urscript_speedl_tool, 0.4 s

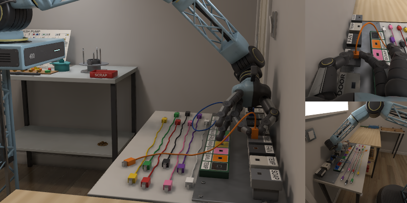R 279 312 1036, -10 55 -83, -99 5 15, 11, tips 0 -19 175, 30 96 176, 0 16 178, -30 95 177. Base. Camera 394, 0 22 97, 100 0 0

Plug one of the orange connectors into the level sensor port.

speedl(in_tool([0.000, -0.002, 0.000, 0.00, 0.00, 0.00]), a=5)
rq_move(233)
set_thumb([0.000, -0.077, 0.037])
set_index([0.000, 0.000, 0.000])
set_middle([0.000, 0.119, 0.075])
set_ring([0.000, 0.000, 0.000])
set_base([0.000, 0.000, 0.000])
